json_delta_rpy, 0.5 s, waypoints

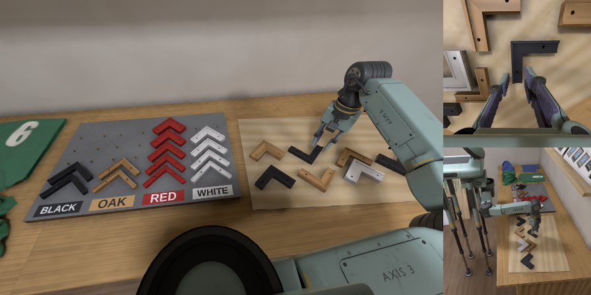R 590 -421 63, 0 0 -100, 78 63 0, 29. Base. Head -8 50. Camera 232 -11 526, 64 -9 -77, -14 -99 0

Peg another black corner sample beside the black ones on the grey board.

{"arm": {"position": {"x": 0.2, "y": -0.1, "z": -33.3}, "rotation": {"roll": -0.5, "pitch": 0.0, "yaw": 0.9}}, "base": {"forward": 0.0, "left": -0.2, "turn_left": 0.0}, "head": {"pan": 0.1, "tilt": 0.0}}
